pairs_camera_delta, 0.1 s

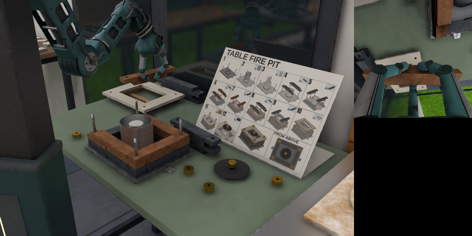R -96 -149 1311, -3 86 52, -100 -1 -4, 36, tips 0 -21 151, 18 10 150, -32 19 153. Base. Camera 603, -2 -90 -44

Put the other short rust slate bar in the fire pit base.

position x=-2 y=-2 z=-6 rotation rx=+0.4 ry=+0.0 rz=-0.1 grip=-15 thumb thumb_x=+0 thumb_y=+9 thumb_z=-4 index index_x=-9 index_y=-5 index_z=-5 middle middle_x=+19 middle_y=-10 middle_z=-6 | base forward=-51 left=-1 turn_left=+3.0
